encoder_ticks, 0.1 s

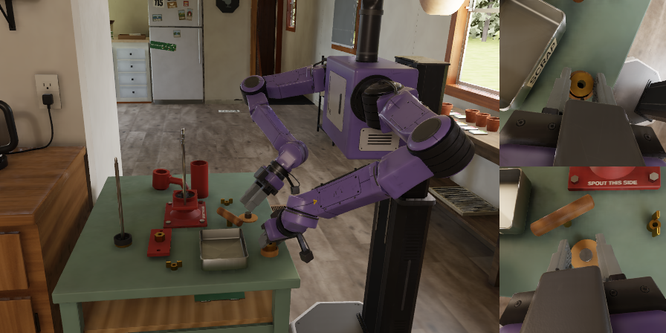R joints 81 15 58 122 -134 -96 141, 387 32 52, 68 20 -70, 29 -96 0, 38. L joints 74 95 60 128 -61 -25 -64, 336 240 37, 27 -65 -71, -92 -38 0, 34. Torso joints 728. Base. Camera 453 1287 616, -5 -94 -33, -100 5 2
2966,2214,2712,3432,525,956,3654,38,2894,3127,2735,3505,1360,1766,1322,34,728,0,0,2048

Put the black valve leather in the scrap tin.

2966,2214,2711,3432,525,956,3654,38,2895,3127,2735,3504,1361,1766,1321,50,728,0,0,2048
